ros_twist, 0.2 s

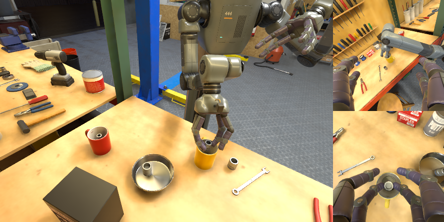R 683 -287 126, 49 -4 -87, -9 -100 0, 42, tips 22 -31 175, 22 31 176, -22 20 179, -22 -19 179. L 485 12 397, 35 -79 -51, -91 -15 -39, 151, tips 22 88 176, 22 -88 176, -22 -88 176, -22 88 176. Camera 1063 -523 578, -78 15 -60, 16 99 4

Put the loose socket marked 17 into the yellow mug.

right_twist: {linear: {x: -0.001, y: -0.002, z: -0.037}, angular: {x: 0.00, y: 0.00, z: 0.00}}
right_gripper: {position: 0.042}
right_thumb: {thumb_x: 0.000, thumb_y: 0.000, thumb_z: 0.000}
right_index: {index_x: 0.000, index_y: 0.000, index_z: 0.000}
right_middle: {middle_x: 0.000, middle_y: 0.000, middle_z: 0.000}
right_ring: {ring_x: 0.000, ring_y: 0.000, ring_z: 0.000}
left_twist: {linear: {x: 0.000, y: 0.000, z: 0.000}, angular: {x: 0.00, y: 0.00, z: 0.00}}
left_gripper: {position: 0.151}
left_thumb: {thumb_x: 0.000, thumb_y: 0.000, thumb_z: 0.000}
left_index: {index_x: 0.000, index_y: 0.000, index_z: 0.000}
left_middle: {middle_x: 0.000, middle_y: 0.000, middle_z: 0.000}
left_ring: {ring_x: 0.000, ring_y: 0.000, ring_z: 0.000}
